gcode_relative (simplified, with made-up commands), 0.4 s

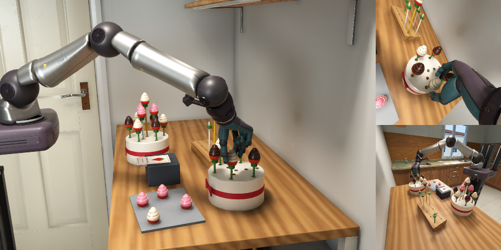R 653 -308 167, 0 0 -100, 79 61 0, 45, tips 15 17 124, 24 76 125, 7 77 125, -10 41 62, -22 39 57. Base. Camera 289 -1302 550, 22 94 -26, 97 -24 -3

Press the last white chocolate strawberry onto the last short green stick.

G91 G1 X-46.0 Y-4.8 Z45.9 A0.1 B0.1 C-1.8 S45.3
M100 (ring) 0.1 -0.2 2.6
M100 (little) 0.3 0.2 1.0
